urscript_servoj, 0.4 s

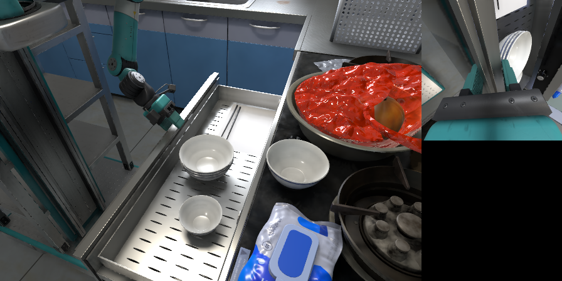R joints -76 102 109 54 -30 15, 479 99 663, 72 -1 -70, 70 0 72, 38. Torso joints 763. Camera 859 -505 1229, -29 68 -67, 93 36 -3
servoj([-1.3227, 1.7863, 1.8940, 0.9392, -0.5269, 0.2592])
rq_move(151)
set_torso([0.763])

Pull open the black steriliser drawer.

servoj([-1.4649, 1.7917, 1.9378, 0.9078, -0.4704, 0.3786])
rq_move(177)
